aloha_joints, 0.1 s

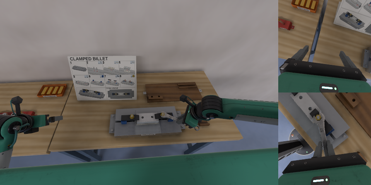R joints 64 73 -97 136 -123 54 10, 383 -242 952, 18 30 -94, 86 -51 0, 18. L joints -19 34 23 137 -143 91 13, 410 430 1003, 51 3 -86, 6 -100 0, 110. Torso joints 760. Base. Head -4 52. Camera 129 -5 1544, 61 -4 -79, -7 -100 0
[-0.329, 0.587, 0.409, 2.396, -2.489, 1.593, 0.233, 1.00, 1.119, 1.266, -1.690, 2.371, -2.139, 0.945, 0.182, 0.16, 0.760, 0.000, 0.000, 0.000, -0.069, 0.907]

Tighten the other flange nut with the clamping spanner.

[-0.330, 0.586, 0.410, 2.398, -2.489, 1.593, 0.233, 1.00, 1.099, 1.268, -1.684, 2.397, -2.187, 0.964, 0.290, 0.00, 0.760, 0.000, 0.000, 0.000, -0.066, 0.907]
